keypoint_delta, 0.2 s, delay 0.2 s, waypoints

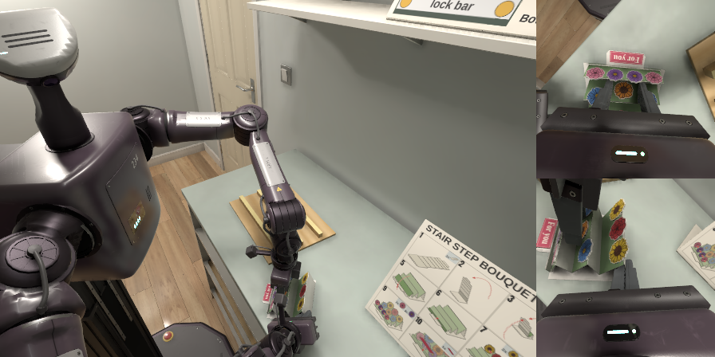R 75 762 418, 43 58 69, 89 -41 -21, 0. L 14 751 495, -4 100 1, 24 0 97, 42. Base. Camera 787, -2 59 81, 100 4 0

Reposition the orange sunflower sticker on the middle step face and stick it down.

R501500501502500498494504500 L498505499501501493504500501 B500500499
